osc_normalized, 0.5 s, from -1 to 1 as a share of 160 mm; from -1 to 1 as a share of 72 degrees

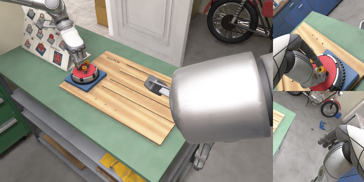R 535 -318 304, 0 0 -100, 100 0 0, 104, tips 9 -10 133, 25 112 135, 7 113 135, -11 113 131. L 558 341 95, 1 0 -100, 1 100 0, 4, tips 16 -37 134, 19 -66 136, 7 -48 68, -11 -47 60. Camera 283 -392 659, 45 55 -71, 76 -65 -2

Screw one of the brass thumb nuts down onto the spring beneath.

[-0.004, 0.000, 0.003, 0.000, 0.000, 0.000, -1.00, 0.000, 0.000, 0.000, 0.000, 0.000, 0.000, 0.000, 0.000, 0.000, 0.000, 0.000, 0.000, -0.002, 0.005, 0.001, 0.004, 0.001, 0.317, 0.86, -0.016, 0.101, 0.031, -0.006, -0.109, 0.038, 0.000, 0.000, 0.000, 0.000, 0.000, 0.000]
